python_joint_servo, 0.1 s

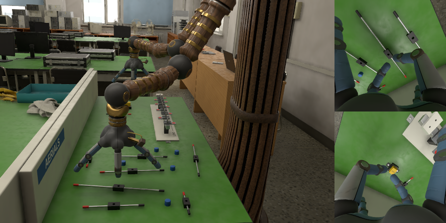R joints -40 38 88 94 -38 -95 -141, 605 -396 162, 0 0 -100, 0 100 0, 18, tips 0 -24 174, 143 0 160, 0 13 171, -143 0 160. L joints 4 28 62 75 -25 -90 -142, 518 649 85, 0 0 -100, -18 98 0, 17, tips 0 24 174, 143 0 160, 0 -13 171, -143 0 160. Torso joints 637. Base. Camera 339 1572 624, 1 -95 -31, -100 -3 4
right.servo_j([-0.704, 0.668, 1.534, 1.647, -0.670, -1.652, -2.456])
right.gripper.move(0.018)
right.move_thumb(0.000, -0.024, 0.174)
right.move_index(0.143, 0.000, 0.160)
right.move_middle(0.000, 0.013, 0.171)
right.move_ring(-0.143, 0.000, 0.160)
left.servo_j([0.063, 0.491, 1.076, 1.318, -0.428, -1.565, -2.472])
left.gripper.move(0.017)
left.move_thumb(0.000, 0.024, 0.174)
left.move_index(0.143, 0.000, 0.160)
left.move_middle(0.000, -0.013, 0.171)
left.move_ring(-0.143, 0.000, 0.160)
torso.move(0.637)
base.move(0.000, 0.000, 0.000)

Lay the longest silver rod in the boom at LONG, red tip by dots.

right.servo_j([-0.705, 0.668, 1.534, 1.648, -0.670, -1.653, -2.456])
right.gripper.move(0.017)
right.move_thumb(0.000, -0.024, 0.175)
right.move_index(0.144, 0.000, 0.159)
right.move_middle(0.000, 0.019, 0.174)
right.move_ring(-0.144, 0.000, 0.159)
left.servo_j([0.090, 0.472, 1.035, 1.245, -0.403, -1.505, -2.606])
left.gripper.move(0.012)
left.move_thumb(0.000, 0.022, 0.175)
left.move_index(0.144, 0.000, 0.159)
left.move_middle(0.000, -0.017, 0.173)
left.move_ring(-0.144, 0.000, 0.159)
